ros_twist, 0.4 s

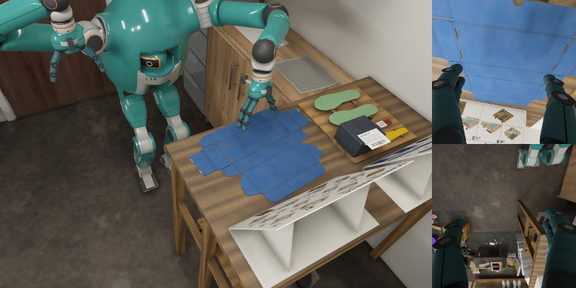R 291 -330 1083, 0 0 -100, 0 100 0, 126, tips 0 -75 146, 12 74 147, -12 74 147. L 627 154 972, 20 -3 -98, -14 99 -6, 126, tips 0 75 145, 12 -74 147, -12 -74 147. Base. Camera 1222 -403 1716, -56 37 -74, 49 87 7

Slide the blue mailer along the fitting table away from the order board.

right_twist: {linear: {x: 0.000, y: 0.000, z: 0.000}, angular: {x: 0.00, y: 0.00, z: 0.00}}
right_gripper: {position: 0.126}
right_thumb: {thumb_x: 0.000, thumb_y: 0.000, thumb_z: 0.000}
right_index: {index_x: 0.000, index_y: 0.000, index_z: 0.000}
right_middle: {middle_x: 0.000, middle_y: 0.000, middle_z: 0.000}
left_twist: {linear: {x: -0.031, y: 0.036, z: 0.007}, angular: {x: 0.07, y: 0.19, z: 0.04}}
left_gripper: {position: 0.126}
left_thumb: {thumb_x: 0.000, thumb_y: 0.000, thumb_z: 0.000}
left_index: {index_x: 0.000, index_y: 0.000, index_z: 0.000}
left_middle: {middle_x: 0.000, middle_y: 0.000, middle_z: 0.000}
cmd_vel: {linear: {x: 0.000, y: 0.000}, angular: {z: 0.000}}
